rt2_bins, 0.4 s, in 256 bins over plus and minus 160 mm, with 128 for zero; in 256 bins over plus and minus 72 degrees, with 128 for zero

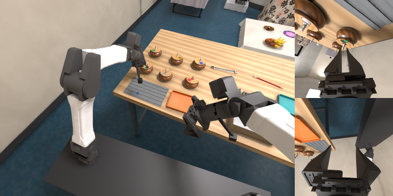R 276 -71 981, -2 64 -77, -96 20 19, 75. L 603 233 938, 73 -5 -68, -31 86 -40, 16. Camera 22 22 1495, 54 18 -83, 31 -95 0

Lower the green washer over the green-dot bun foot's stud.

0 128 128 128 128 128 128 0 120 129 122 84 113 166 202
